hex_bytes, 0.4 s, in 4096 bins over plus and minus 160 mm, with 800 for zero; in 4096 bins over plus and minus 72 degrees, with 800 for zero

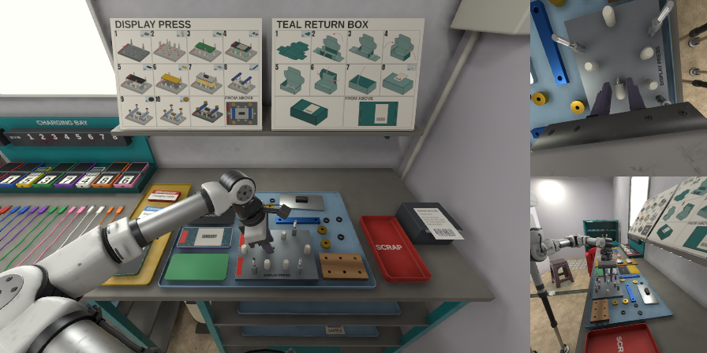R 12 520 354, 33 94 -1, 0 -1 -100, 27. Base. Head 0 38. Camera 563, 0 62 79, 100 0 0

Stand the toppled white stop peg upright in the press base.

7897E87A2809B38803C19800800800800800
